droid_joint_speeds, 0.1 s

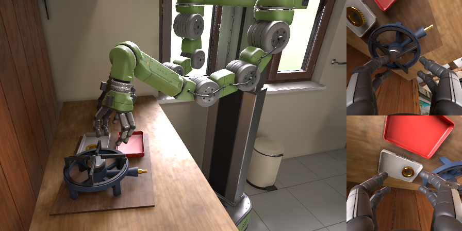R joints -4 -17 78 60 129 128 58, 558 -189 154, 32 -7 -94, 21 98 0, 68, tips 18 -42 147, 18 42 147, -18 42 147, -18 -42 147. L joints -22 32 30 60 42 -137 -3, 652 9 186, 30 5 -95, -29 96 -4, 64, tips 18 40 147, 18 -40 147, -18 -40 147, -18 40 147. Torso joints 693. Base. Camera 971 590 582, -64 -63 -44, -71 70 4

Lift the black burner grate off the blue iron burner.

[0.02, 0.03, 0.00, -0.03, 0.03, 0.02, -0.06, 0.46, 0.000, 0.000, 0.000, 0.000, 0.000, 0.000, 0.000, 0.000, 0.000, 0.000, 0.000, 0.000, -0.10, 0.52, -0.38, -0.38, -0.29, 0.36, -0.52, 0.49, 0.000, 0.000, 0.000, 0.000, 0.000, 0.000, 0.000, 0.000, 0.000, 0.000, 0.000, 0.000, 0.000, 0.000, 0.000, 0.00]
